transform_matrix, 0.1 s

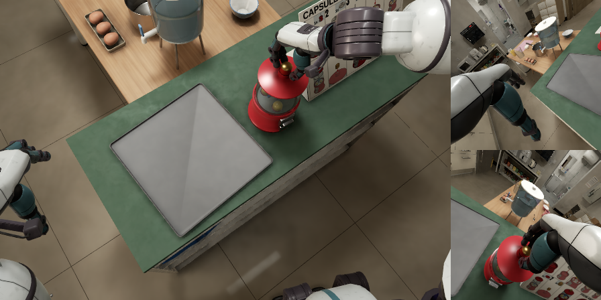R 720 121 255, 0 -2 -100, 92 39 -1, 31, tips 21 32 153, 34 84 155, 9 84 155. L 492 696 326, 0 0 -100, -100 0 0, 119, tips 21 14 152, 30 -130 154, 6 -130 154. Camera 271 401 962, 34 -10 -93, -21 -98 3
right matrix: -0.385 0.923 -0.002 0.720 0.923 0.385 -0.024 0.121 -0.021 -0.011 -1.000 0.255; gripper: 0.031; thumb: 0.021 0.032 0.153; index: 0.034 0.084 0.155; middle: 0.009 0.084 0.155
left matrix: 0.000 -1.000 0.002 0.492 -1.000 0.000 -0.001 0.696 0.001 -0.002 -1.000 0.326; gripper: 0.119; thumb: 0.021 0.014 0.152; index: 0.030 -0.130 0.154; middle: 0.006 -0.130 0.154

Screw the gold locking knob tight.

right matrix: -0.684 0.729 -0.007 0.721 0.729 0.684 -0.001 0.120 0.004 -0.006 -1.000 0.255; gripper: 0.032; thumb: 0.022 0.032 0.153; middle: 0.010 0.085 0.154
left matrix: 0.000 -1.000 0.001 0.493 -1.000 0.000 0.000 0.696 0.000 -0.001 -1.000 0.326
